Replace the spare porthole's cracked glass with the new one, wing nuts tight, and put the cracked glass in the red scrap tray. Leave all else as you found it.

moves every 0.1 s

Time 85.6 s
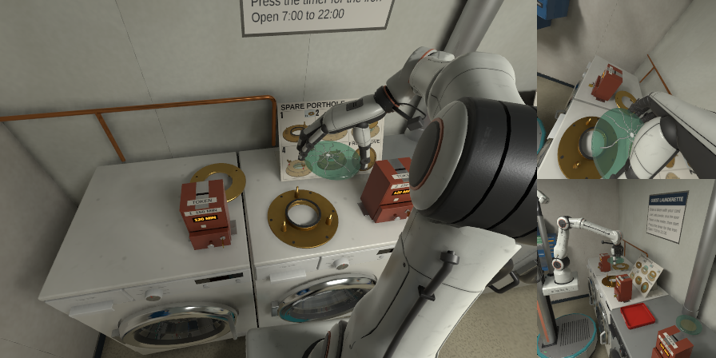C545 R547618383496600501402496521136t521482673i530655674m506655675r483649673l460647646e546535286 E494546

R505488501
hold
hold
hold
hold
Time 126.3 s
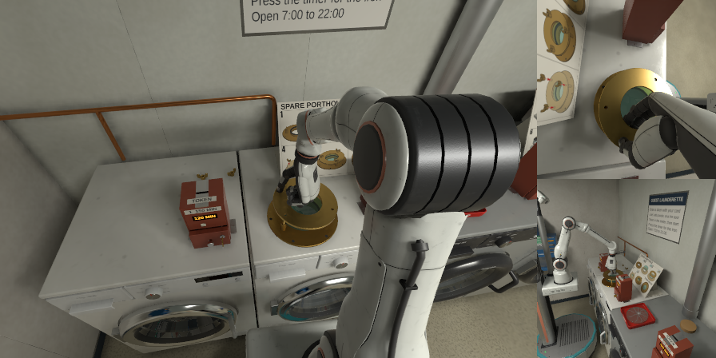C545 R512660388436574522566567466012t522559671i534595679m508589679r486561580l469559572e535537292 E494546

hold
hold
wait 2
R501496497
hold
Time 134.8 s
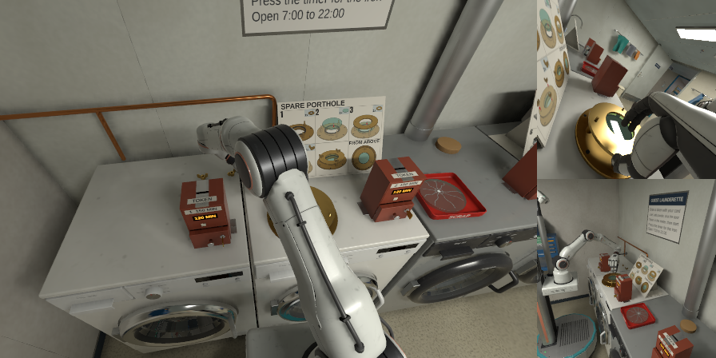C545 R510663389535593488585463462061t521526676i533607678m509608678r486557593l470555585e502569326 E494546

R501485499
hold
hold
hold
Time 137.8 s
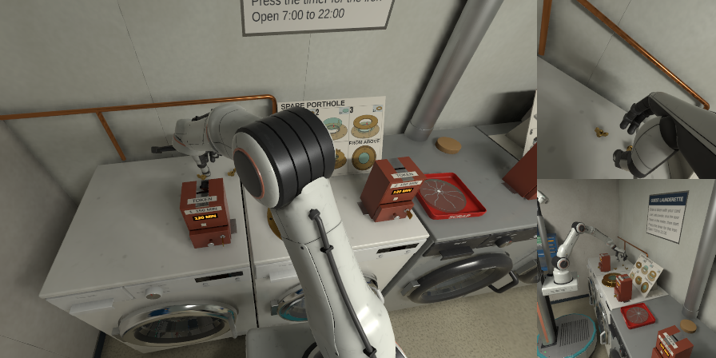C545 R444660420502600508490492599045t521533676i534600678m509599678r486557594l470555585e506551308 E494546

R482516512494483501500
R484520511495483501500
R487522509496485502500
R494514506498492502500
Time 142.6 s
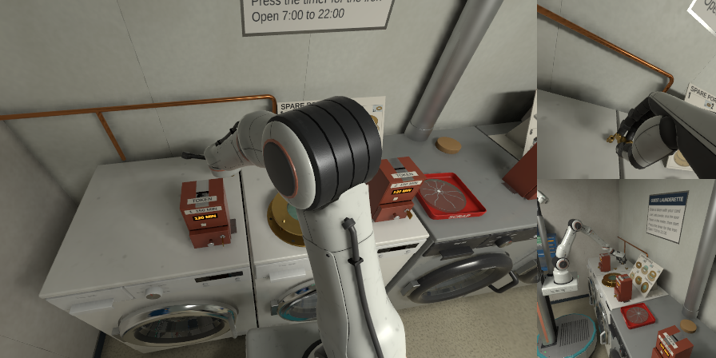C545 R468661418487596526521477595009t521548677i534578678m509578678r485561580l469559572e516543300 E494546

R549490485502519505500
R550490486498519503500
R551491487494519501500
R550492488490519500500
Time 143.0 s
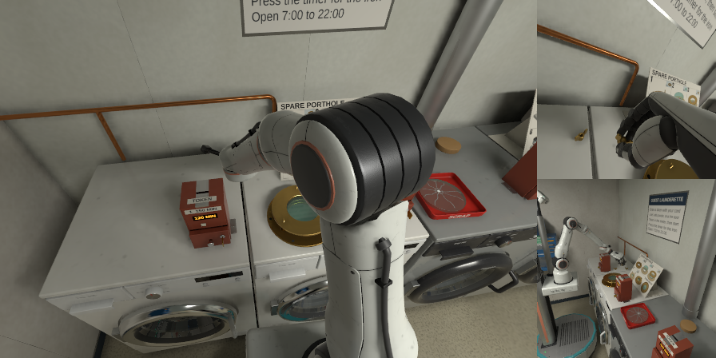C545 R489656413489595529547480586009t521548677i534578678m509578678r485561580l469559572e522538292 E494546

R551493489487519499500
R550494489485517498500
R550496488484516497500
R548500488486514498500
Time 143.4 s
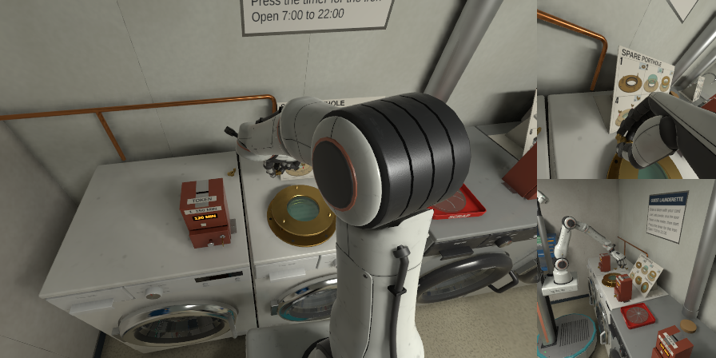C545 R511654407496599511568494573009t521548677i534578678m509578678r485561580l469559572e526537291 E494546

R546505488489512498500
R540509490492510498500t502512496i499493498
R527509493495507499500t502514496m499493497
R513506496
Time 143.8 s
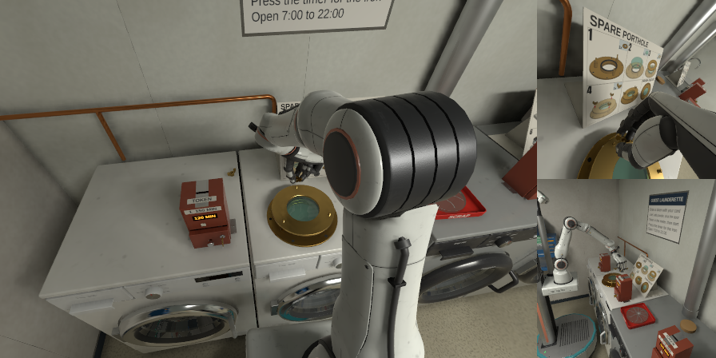C545 R527657403498600500578502562009t521548676i534578678m509578678r485561580l469559572e529538293 E494546

R504501498t501513496
R500499499500500499500t501511497m500495497
Rt501509498i498494498m500496498
R500502500
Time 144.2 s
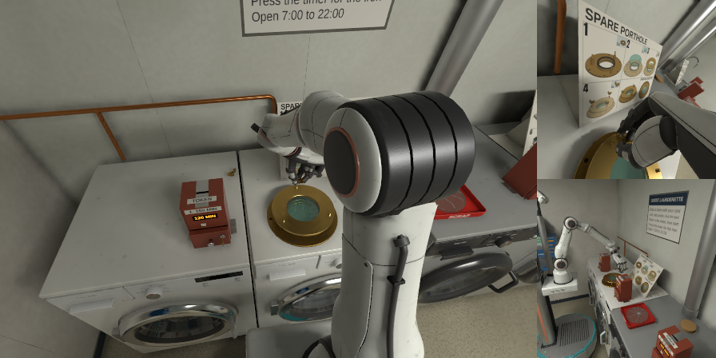C545 R528658402499600499579501561009t521548677i534578678m508578678r485561580l469559572e529538294 E494546

R500509502
R499515503t501510497
R499513502
R500508500
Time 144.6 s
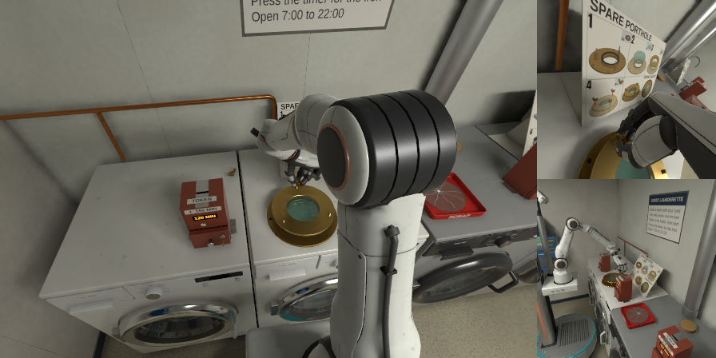C545 R528663403499600499579501562009t521548677i534578679m508578678r485561580l469559572e528539297 E494546

R501507499
R501507499
R501506499
R501506498500503500500t501511497m500495498
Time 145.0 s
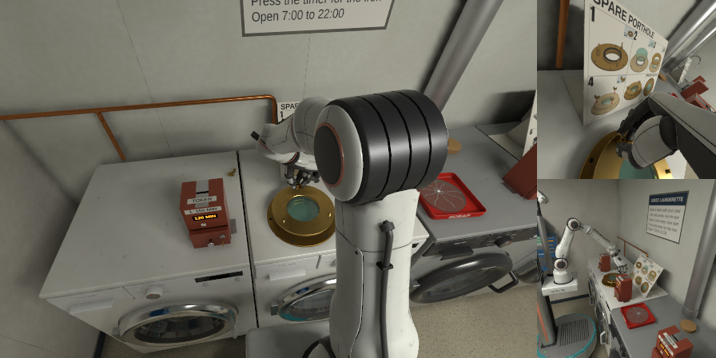C545 R527666404499600499579501561009t521548676i534578679m508578678r485561580l469559572e528540299 E494546

R501503498500510500500t501512496i498493497m500494497
R502501498500516500500t501515496i498492497
R502501498500519500500
R502501498500517500500i499493498
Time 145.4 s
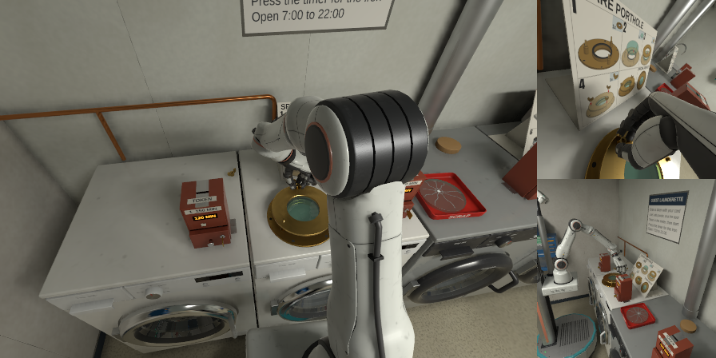C545 R527667404499600500590501544009t521547677i534577678m509577677r485561580l469559572e525542303 E494546

R501501498499510500500
hold
hold
R502498498500500500500t501514496i498495498m500496498
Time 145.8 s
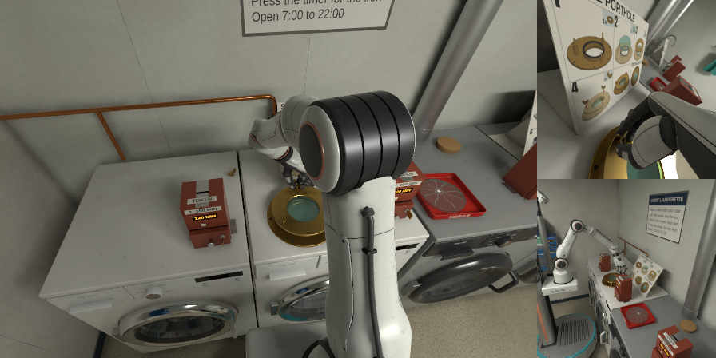C545 R527667404499600500593501536009t521547677i534577678m509577677r485561580l469559572e524544305 E494546

R503495499t500506498i499498499m500498499
R502494504t500499500i501500500m499500500
R503494510i500501500m500501500
R506495516t501500500i500502500m500502500
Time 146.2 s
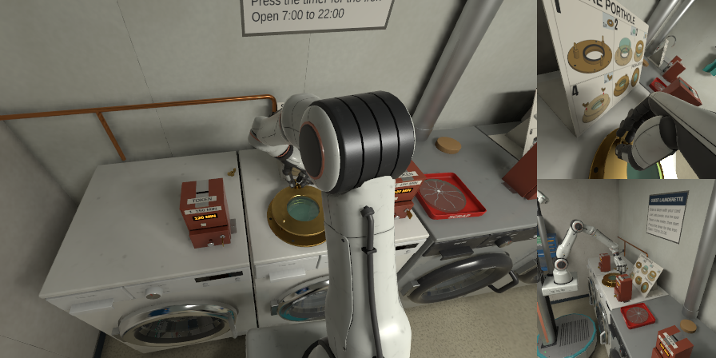C545 R528665406499600500593501536012t521544677i535577678m508578677r485561580l469559572e525544306 E494546

R512499518t500499500i500503500m500503500
R522500514t501499499i500504500m500504500
R531499507t501495499i500513500m500512500r500497504l501498505
R531499488t501491498i500517500m500516500r500497509l500498505
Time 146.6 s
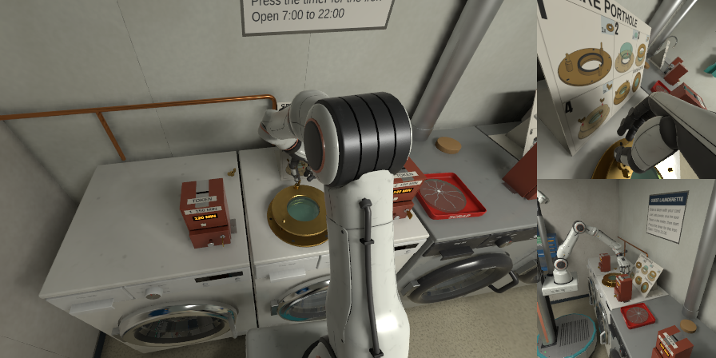C545 R536665412499600499593502536025t522538677i534584678m508584677r485560581l469558573e527546309 E494546

R522499470t499491499m500513501r500499507l501498508
R499499465t498493499r500499503
R476500472t496495500i499502500r500500503l500501504
R463500496r500500503l500500502
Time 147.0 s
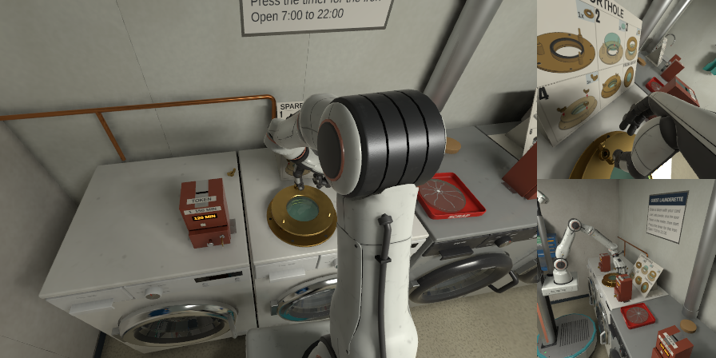C545 R536665401498600501593501536044t522532675i534597678m509597678r486558588l469556581e528541301 E494546

R468500519t498496501r500500503l501500502
R490500534r500500503l501499502
R515500533t501501500
R534500515t503505500r500499502
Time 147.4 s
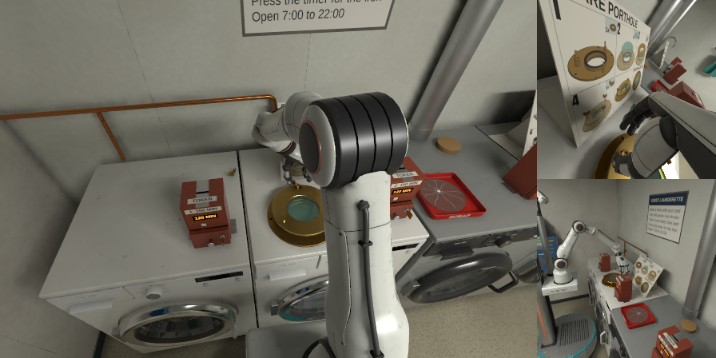C545 R532665411499600499593501536051t519525676i533597678m509597678r486558592l469556584e526546310 E494546

R538500492t503506500
R523498470t502508500
R500499460t498507500
R476500471t496504500
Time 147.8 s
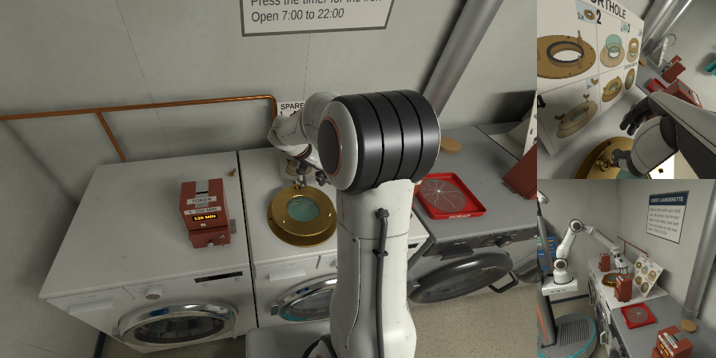C545 R540665403498600500593502536041t524535676i533597678m509597678r486557593l469556584e529542302 E494546

R463500493t496500500
R469501518t498497500
R486500534t500496500
R513500533t502496500
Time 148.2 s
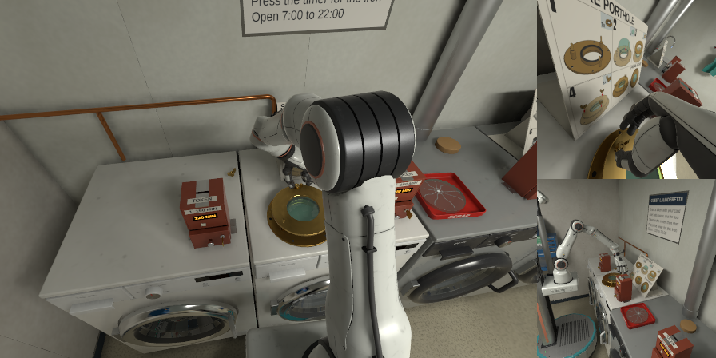C545 R529666408500600500593501536043t518533676i533597678m508597678r486557593l469556584e525545308 E494546

R533499519
R536499493t503502500
R526498471
R502499462t500504500
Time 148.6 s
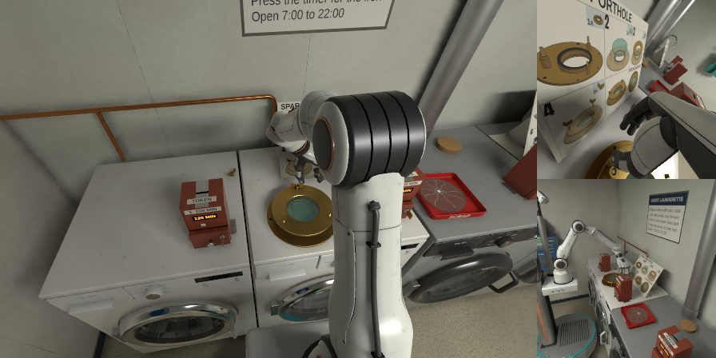C545 R541666407498600499593502536044t524532676i533597678m508597678r486557593l469556584e529544306 E494546

R479500467t497502500
R465501491
R466501514t498497501
R486500532t500496501
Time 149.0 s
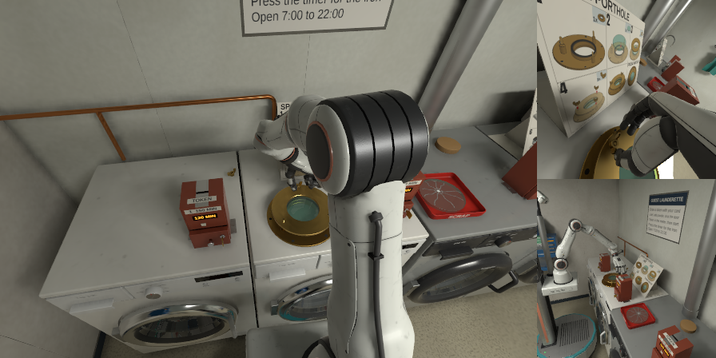C545 R530666403499600500593501536041t520535676i533597678m508597678r486557593l469556584e525543304 E494546

R510500536t501496501
R531500519t502498500
R539499496t503501500
R527498473t502503499
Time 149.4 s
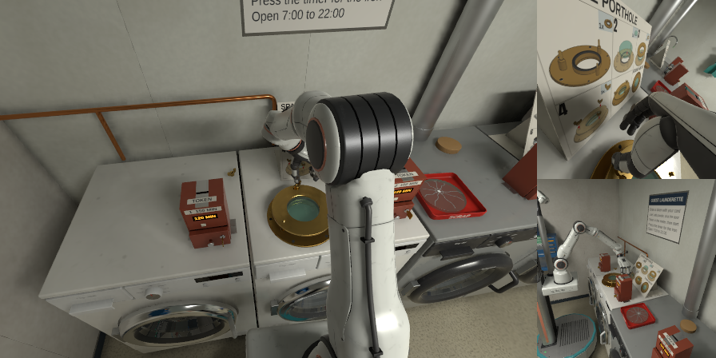C545 R538666411499600499593502536048t523528677i533597678m508597678r486557593l469556584e528546309 E494546

R506499461t499504499
R481500468t497503499
R465500486t496500500
R468500512
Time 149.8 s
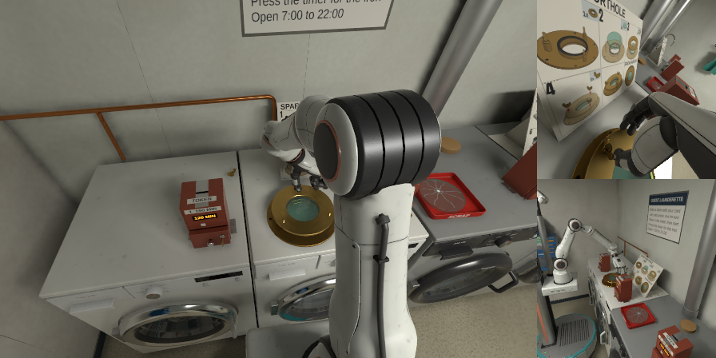C545 R533666401499600501593501536041t521535676i533597678m508597678r486557593l469556584e527542302 E494546

R483500530t499497501
R503500530
R517500519t502499500
R522499506t503501500
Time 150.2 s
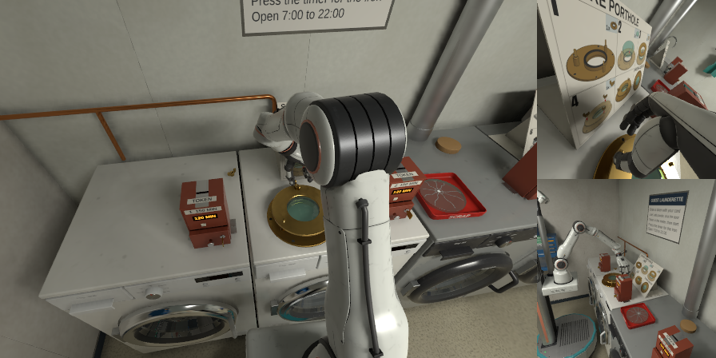C545 R532666411499600499593501536047t519529677i533597678m508597678r486557593l469556584e526546310 E494546

R519498498t503503499
R514498493t502506499
R510499492
R507499494t497509499
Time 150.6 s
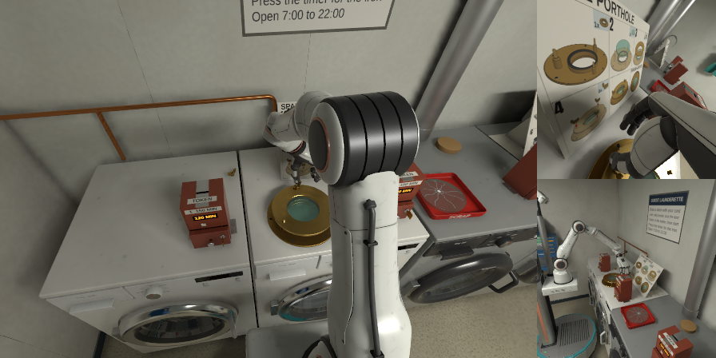C545 R537666410498600500593502536050t527526677i533597678m508597678r486557593l469556584e528545308 E494546

Rt494510499
R503500496t492512499
R503500496t491512498
Rt490512498
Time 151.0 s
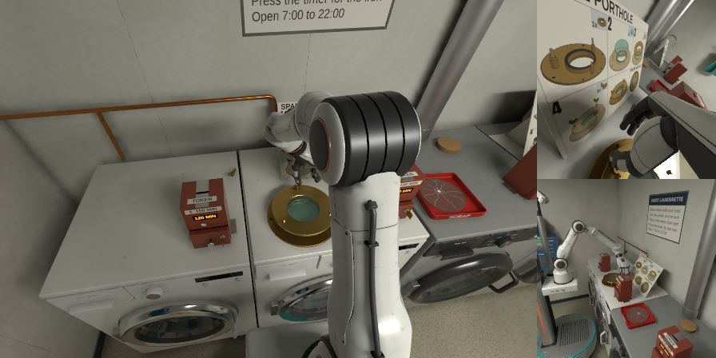C545 R538666410499600500593501536047t527529677i533597678m508597678r486557593l469556584e528545308 E494546

Rt489511498
Rt489510498
hold
Rt490507498
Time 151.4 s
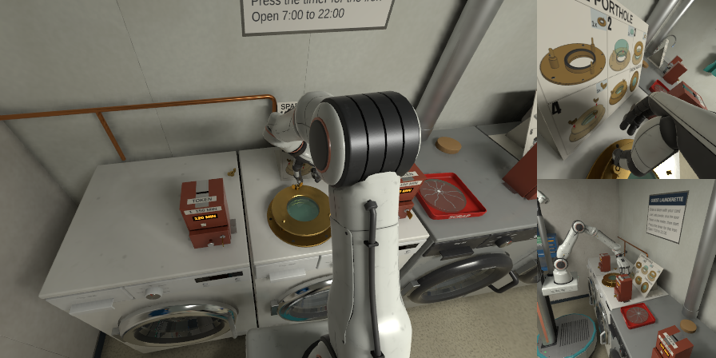C545 R538666410499600500593501536042t523534677i533597678m508597678r486557593l469556584e528545308 E494546

hold
Rt491504498
hold
Rt491503499
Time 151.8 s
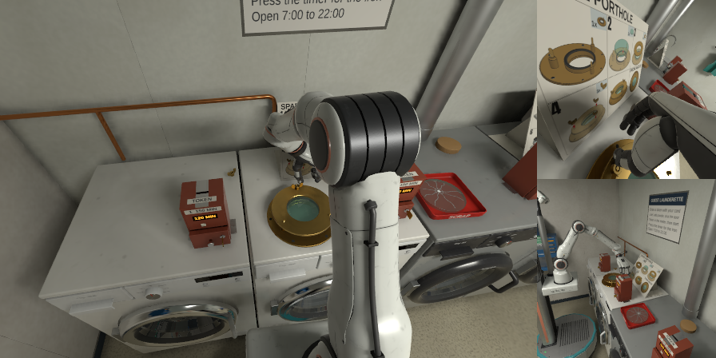C545 R538666410499600500593501536040t522536676i533597678m508597678r486557593l469556584e528545308 E494546

Rt491502499
Rt491501499
hold
Rt491500499
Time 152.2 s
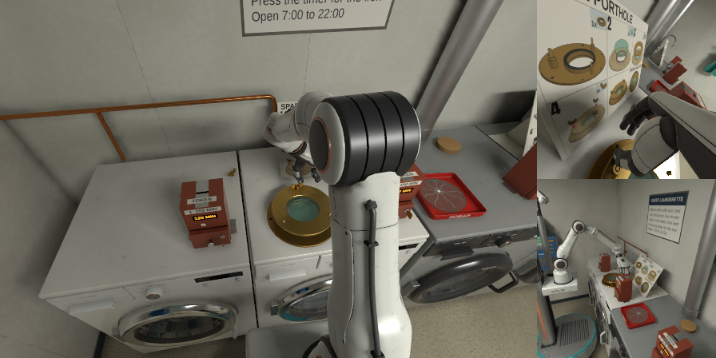C545 R538666410499600500593501536041t521535676i533597678m508597678r486557593l469556584e528545308 E494546

Rt491498499i500502500m500503500
R498499499t491497500
R494498502t491496500
R492492502t493495500
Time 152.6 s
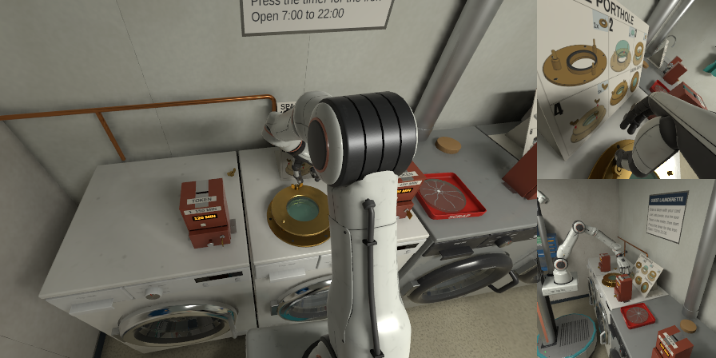C545 R537666411499600500593501536043t517535676i533599678m509600678r486557593l469556584e527546309 E494546

R493485501t496494500
R495477499500495500500t499495500
R497470498501489500500t505500501
R494458497503482500500t507503501
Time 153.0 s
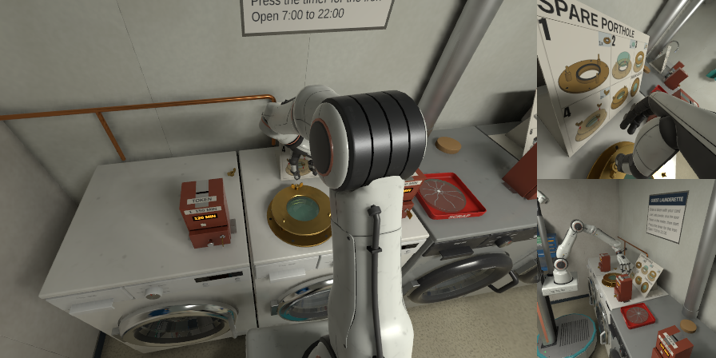C545 R534657411499600500590501543049t515529676i533599678m509600678r486557593l469556584e528543304 E494546

R489450496505476500500t506504500
R483449494507472499500
R477452493508468498500
R472460492508468498500
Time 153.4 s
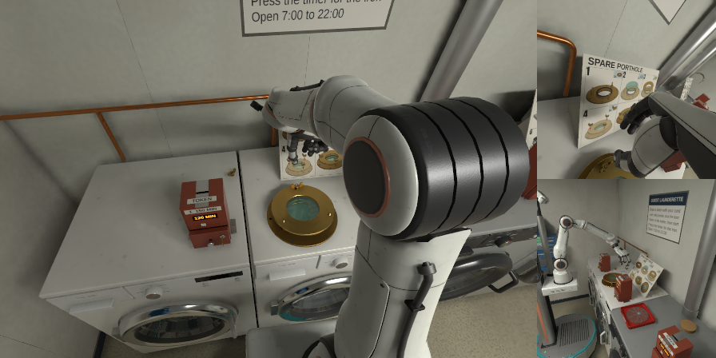C545 R527637410499600509566494575045t521533676i533599678m509600678r486557593l469556584e532534284 E494546

R468466491509467498500
R465475490508467498500
R463481491507468497500
R467488493505472497500
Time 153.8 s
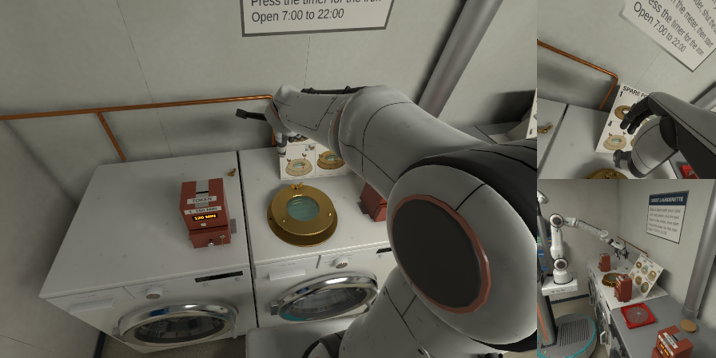C545 R512625407497598519522482596045t521533676i533599678m509600678r486557593l469556584e536532268 E494546

R472494494503477498500
R476498495503480499500
R479499495502482499500
R481501496501485499500
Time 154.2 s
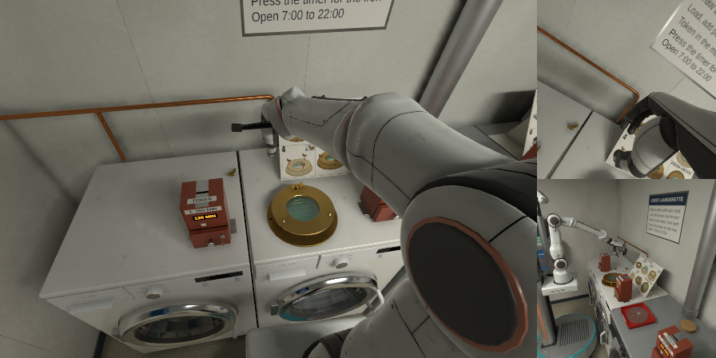C545 R501623405495597522490477597045t521533676i533599678m509600678r486557593l469556584e537532265 E494546

R482503497501486499500
R483504497500486499500
R484504497500486498500
R483504497500486498500
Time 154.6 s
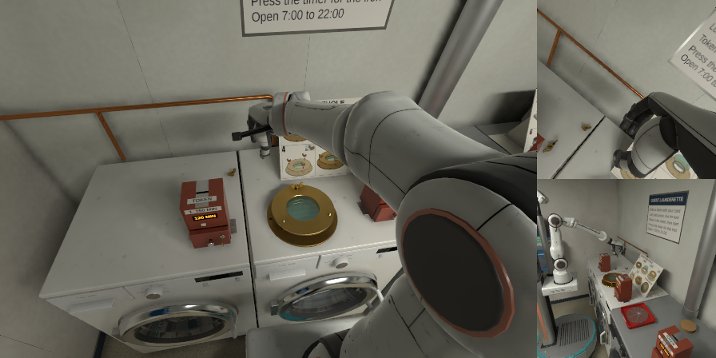C545 R494624404495597523469477592045t521533676i533599678m509600678r486557593l469556584e536532267 E494546

R481506496499485498500
R480508496499484498500
R480509497499483498500
R477511497498480497500
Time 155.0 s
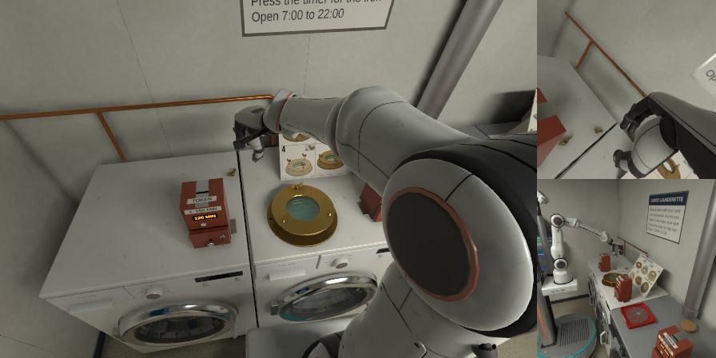C545 R485627403495598521447479582045t521533676i533599678m509600678r486557593l469556584e535532272 E494546

R471518496497474496500
R468525495495470495500
R467532495494467495500
R470537496493467495500
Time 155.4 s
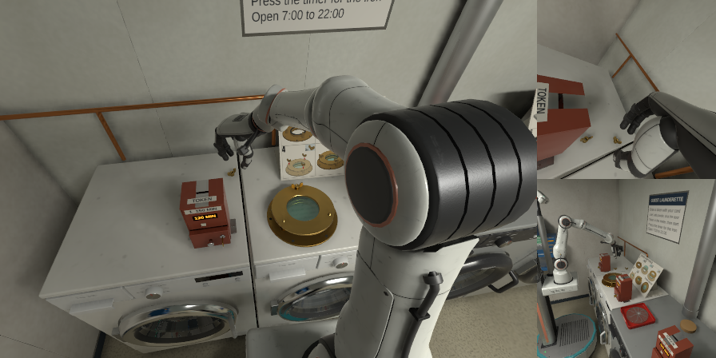C545 R473637400496599513416490553045t521533676i533599678m509600678r486557593l469556584e531535287 E494546

R472543497493467495500
R478547498493469496500
R483552497493471497500
R488552497494474498500
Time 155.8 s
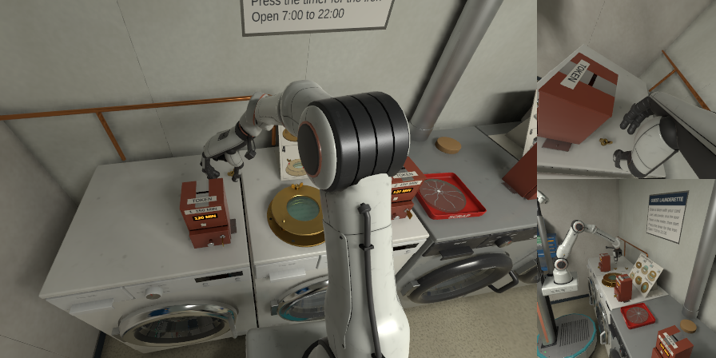C545 R463657399501600503400501509045t521533676i533599678m509600678r486557593l469556584e523547310 E494546

R493544498496481499500
R497529498498488500500
R500513498
R501502499
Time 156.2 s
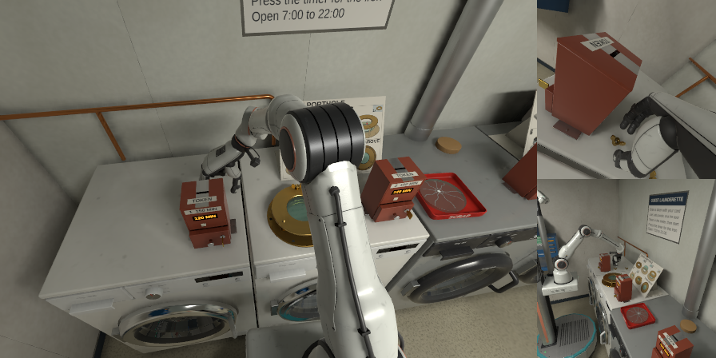C545 R461670398502600500401502489045t521533676i533599678m509600678r486557593l469556584e520555320 E494546

hold
hold
R499508500500499500500t500504500i500495500m500495500
R498516500
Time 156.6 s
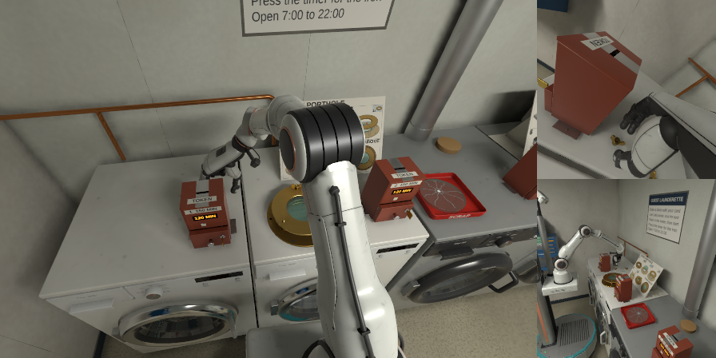C545 R461671398502600500401502489043t521534676i533598678m508599678r486557593l469556584e519556321 E494546

R497519500500499500500i500495500m500495500
R497515500500499501500t500503500i500495500m500495500
R498512499t500503500i500495500m500495500
R500509499t500504500i500495500m500495500
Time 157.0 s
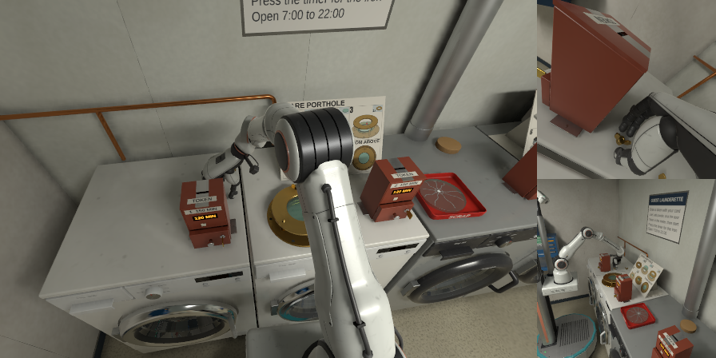C545 R459679398501600499401501487032t521538676i533591678m508591678r486557593l469556584e518560324 E494546

R501504499501500500500t500504500i500495500m500495500
Rt500504500i500495500m500495500
Rt500504500i500495500m500495500
Rt500504500i500495500m501495500
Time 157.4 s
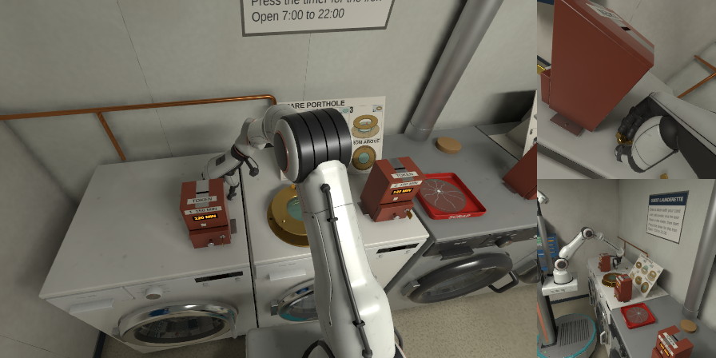C545 R459680398501600500401501487020t521543676i533585678m508585678r486557593l469556584e518560325 E494546

Rt500504500i500494500m501495500
Rt500504501i500494500m500494500
Rt500504500i500494499m500494499
Rt500499500i500499500m500494500
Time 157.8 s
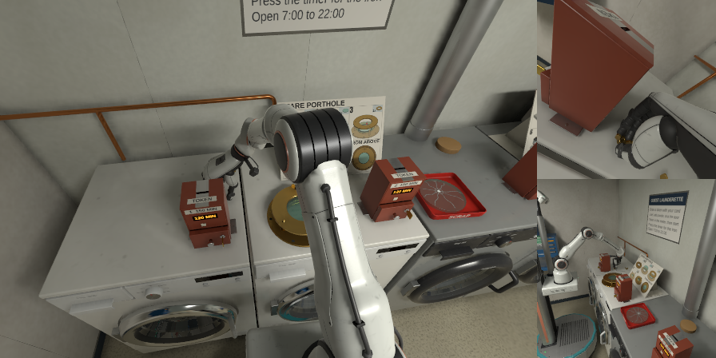C545 R459680398501600500401501487011t521546677i534579679m509579678r486557593l469556584e518560325 E494546

Rt500505498i499497499m500498499
Rt501512497i499495498m499497498r500501497l501500498
Rt501516496i499493498m499497497r500500496l501501496
Rt501512497i499494498r500500496
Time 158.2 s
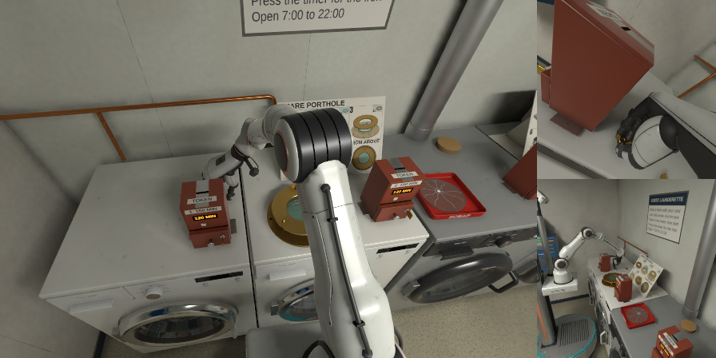C545 R459680398501600500401501487009t521548677i534579678m509578678r486557591l470556582e518560325 E494546

R501499499r500500496l501501496
R501497499t501512497i498493498m500495498r500500496l501501497
R501493500r500501496l500501497
R502484506501500501500t502513496i498493497r500501496l500501497
